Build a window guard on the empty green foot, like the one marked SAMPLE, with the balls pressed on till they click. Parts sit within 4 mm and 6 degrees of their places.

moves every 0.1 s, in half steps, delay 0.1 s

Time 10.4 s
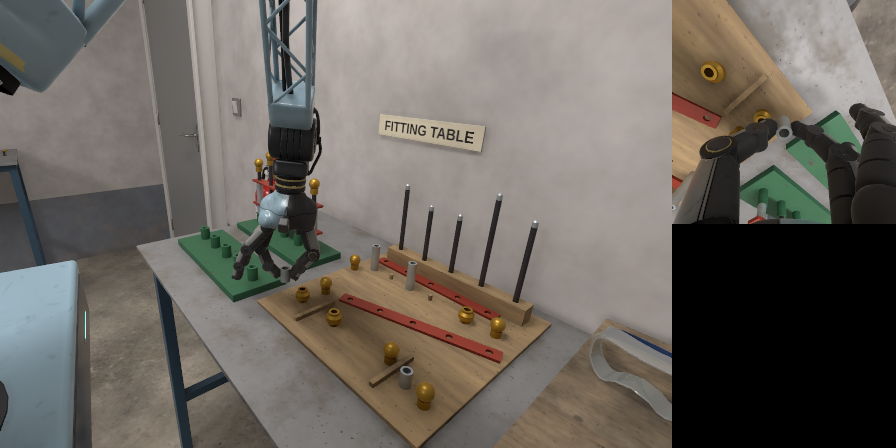C522 R475594423494600500400494504015t500480675i530594676m500517677r470596676e481433350

R427488588
R427490588
R427490586
R427490586
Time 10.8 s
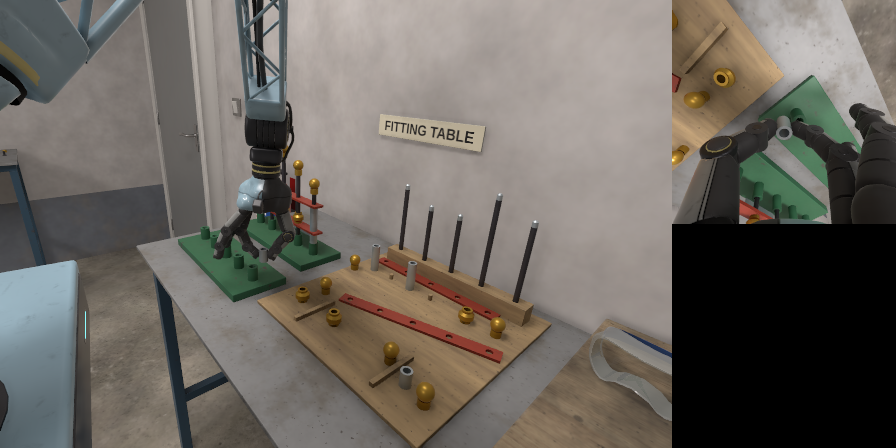C522 R458591443494600500400494504014t500480675i530594676m500517677r470596676e472439363

R425488589e455530551
R425488589e453532551
R425488587
R427490586
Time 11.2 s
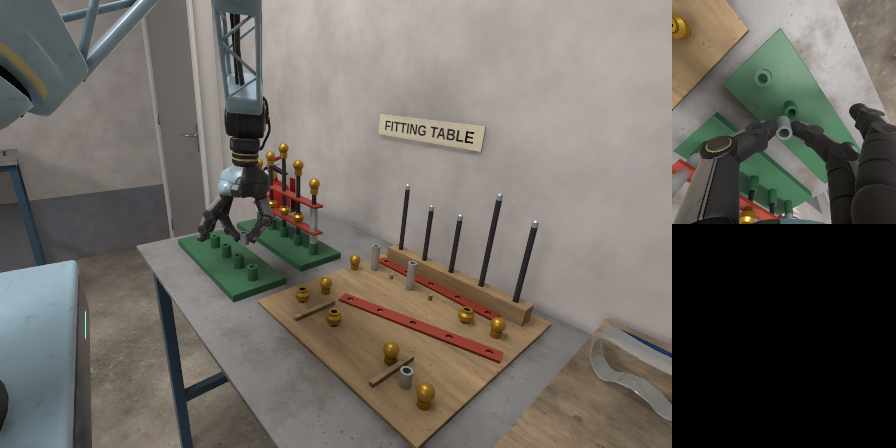C522 R445589459494600500400494504014t500480675i530594676m500517677r470596676e465444371

R427490586
R427490588
R427490586
R427490588
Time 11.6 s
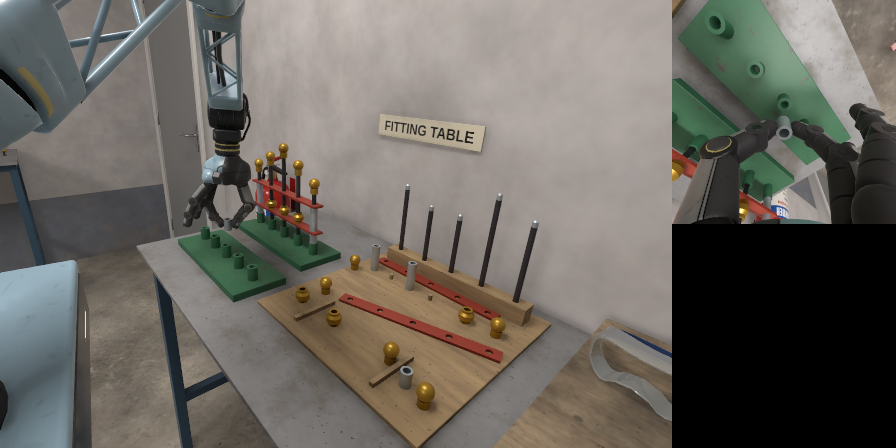C522 R430587477494600500400494504014t500480675i530594676m500517677r470596676e456453381

R425492589
R427494586
R430496582
R441500569
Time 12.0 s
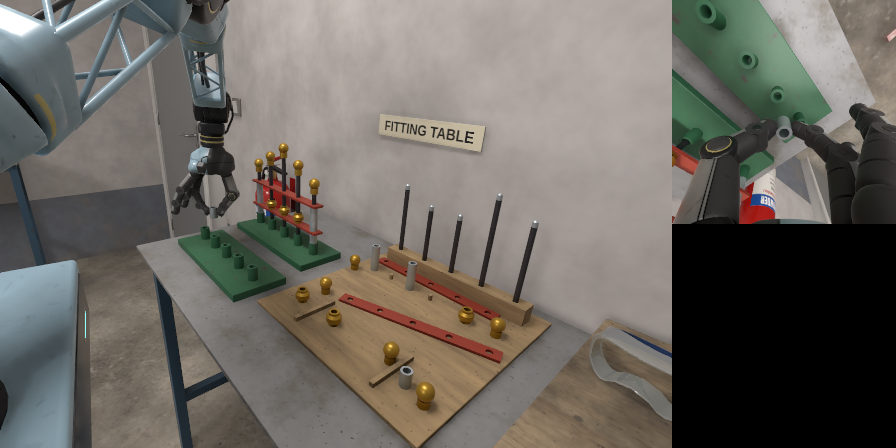C522 R414586497494600500400494504014t500480675i530594676m500517677r470596676e443470394

R455506551
R475508531
hold
hold
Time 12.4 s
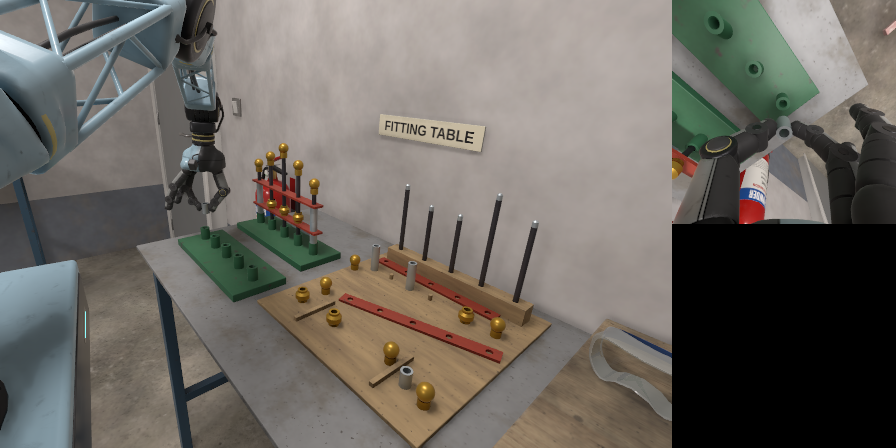C522 R407587504494600500400494504014t500480675i530594676m500517677r470596676e437478398

hold
hold
hold
R498514500
R498528500
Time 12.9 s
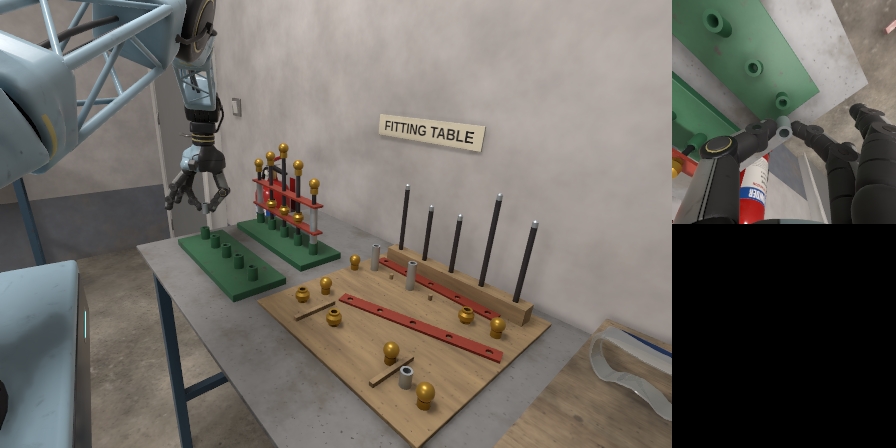C522 R407587504494600501400494504014t500480675i530594676m500517677r470596676e438478398

R498536498
R500528498
R500516498
hold
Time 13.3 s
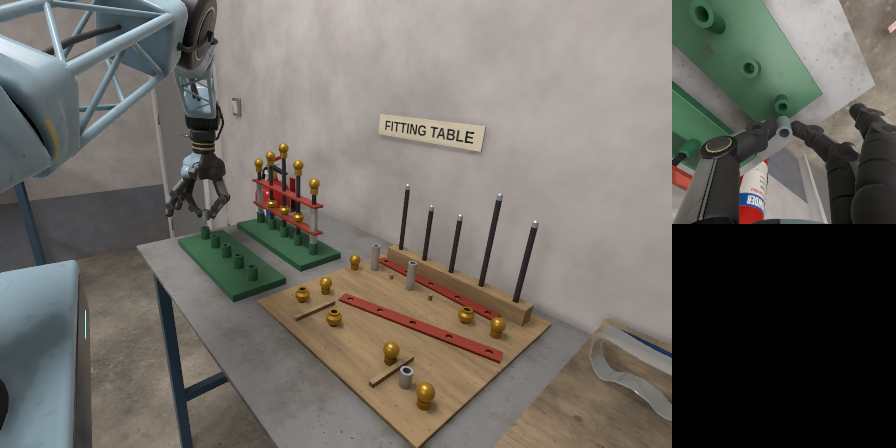C522 R407593504494600500400494504014t500480675i530594676m500517677r470596676e437481399

R500500500
hold
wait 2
R501504488
R500508478
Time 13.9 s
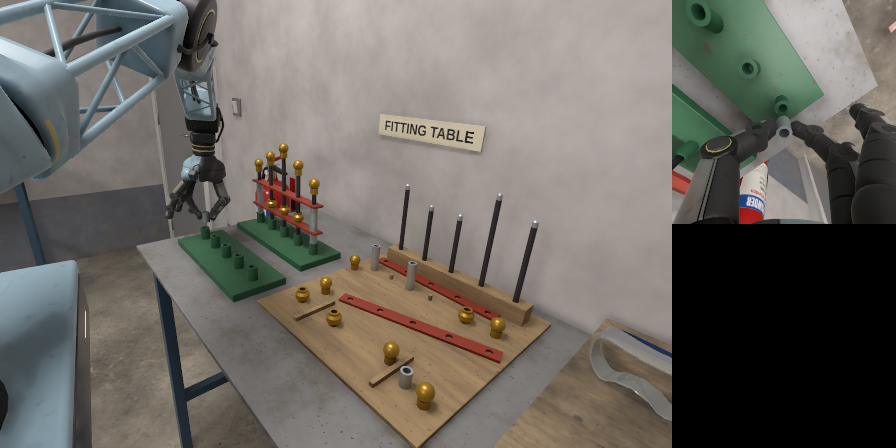C522 R407594504494600501400494504014t500480675i530594676m500517677r470596676e437481400

R501510476
R500510482
R501510490
R500508496
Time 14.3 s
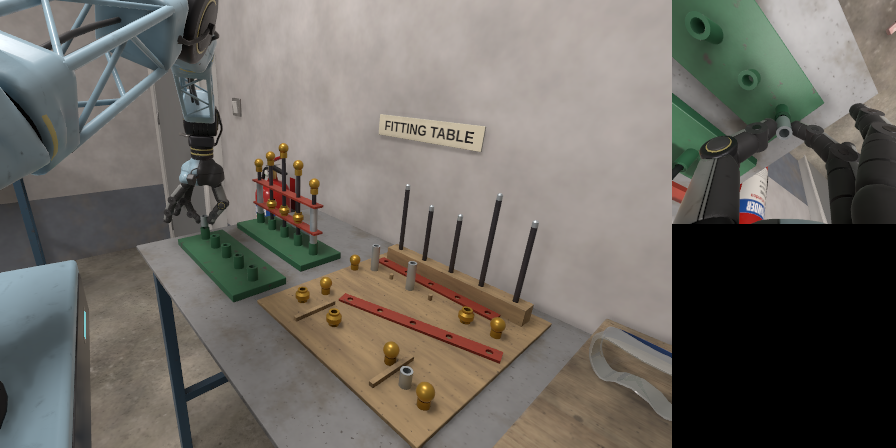C522 R407596500494600501400494504014t500480675i530594676m500517677r470596676e439478398

hold
hold
hold
hold
hold
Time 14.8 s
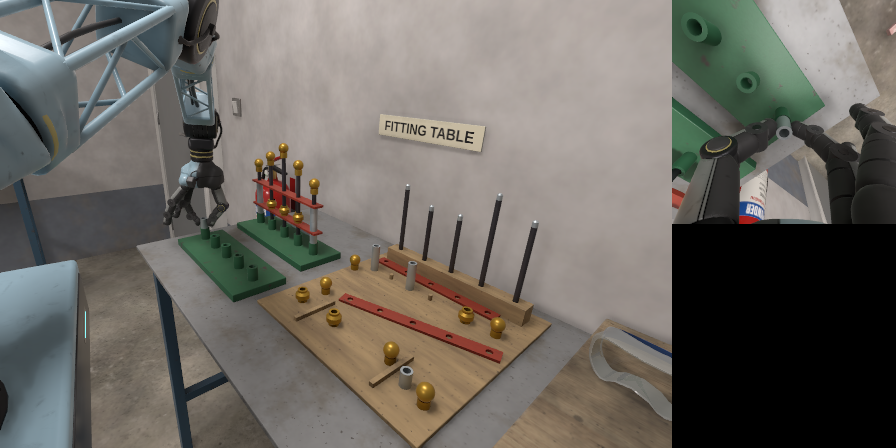C522 R407597500494600501400494504016t500479676i530594676m500518678r470596676e439479398

Rt500504499m500495498
Rt500501500m500499500
Rt500499500m500501500
hold
Rt500499500m500500499
Rt500498500i500502499m500501500r500502499
Rt500494500i500506498m500505500r500505497
Rt500492500i500517491m500508500r500516491
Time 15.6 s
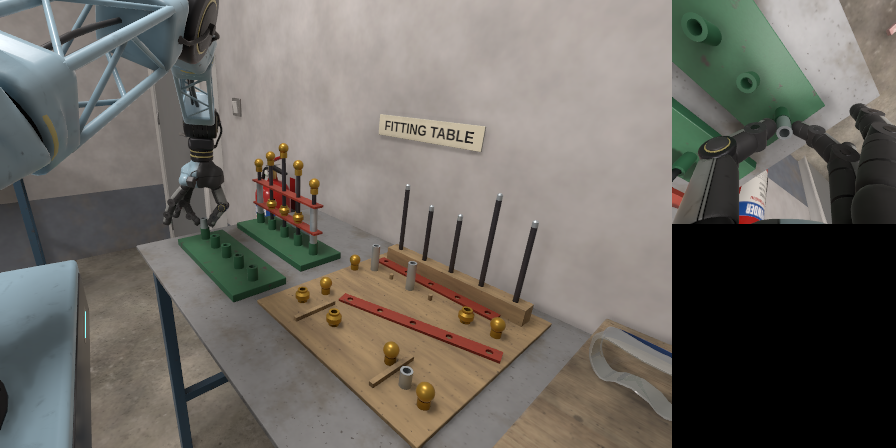C522 R407597500494600501400494504020t500477676i530595675m500520678r470597676e439479398

Rt500494500i500520489r500516490
Ri500519488r500516489
Ri500513490r500513490
Ri500508493r500510492
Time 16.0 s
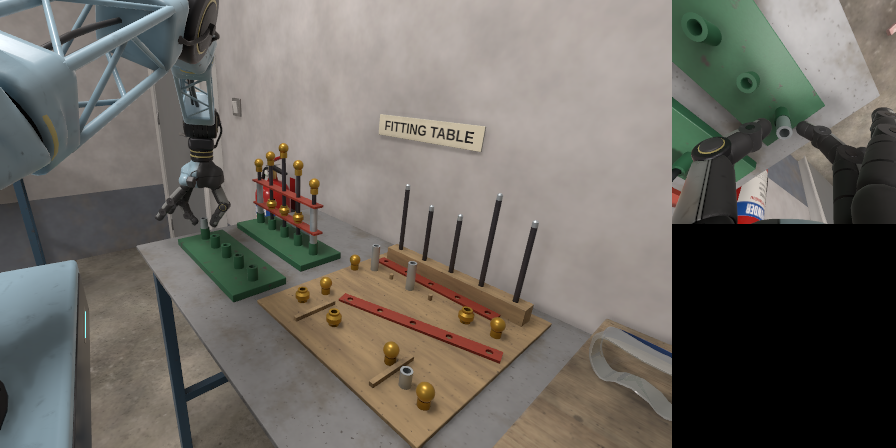C522 R407597500494600501400494504034t500471676i530620661m500527678r470618662e439479398

Ri500504496r500506495
Rr500503497
hold
Rr500501499
hold
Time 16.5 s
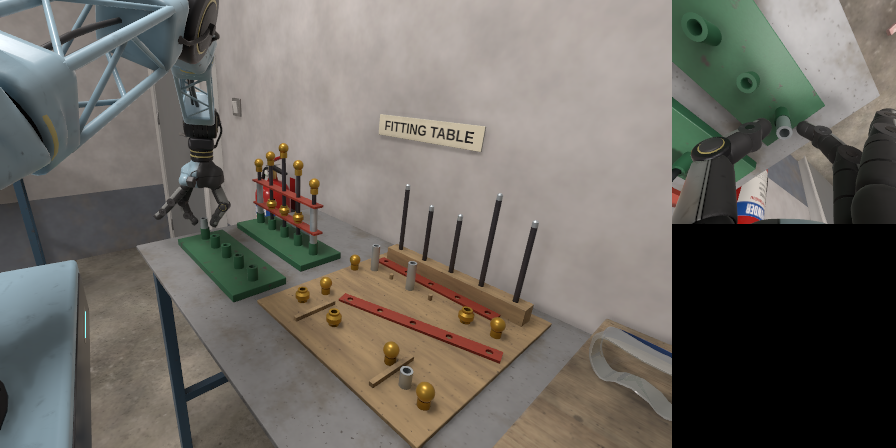C522 R407597500494600501400494504034t500470676i530619662m500528678r470624657e439479398

R502496500t500502500i500505495m500499500
R502476498t500501500m500500501
R504450498t500503499i500504496m500496499r500499502
R507420493t500501500i500505495m500499500r500501500
R515402488
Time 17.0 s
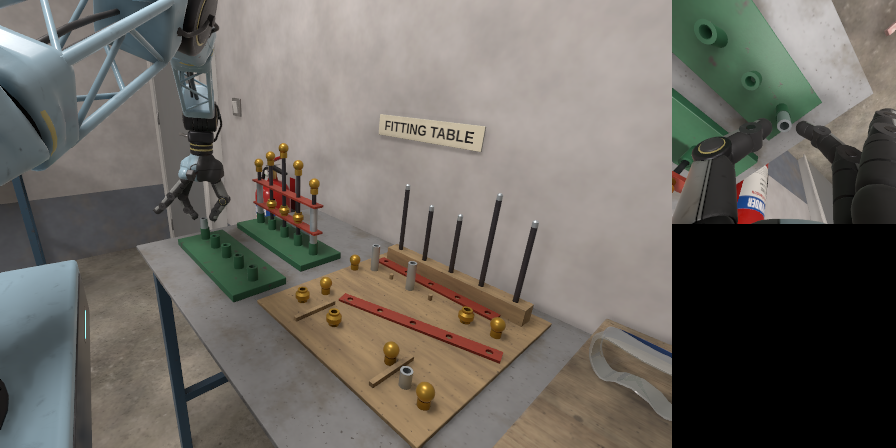C522 R407591500494600501400494504030t500472675i530619662m500526678r470624657e439476397

R524390479t500503499i500505496m500496499r500498501
R535392470t500501500i500506495m500499500r500499500
R550402458m500499500
R565414451500500502500t500503499i500501499m500496499r500503498
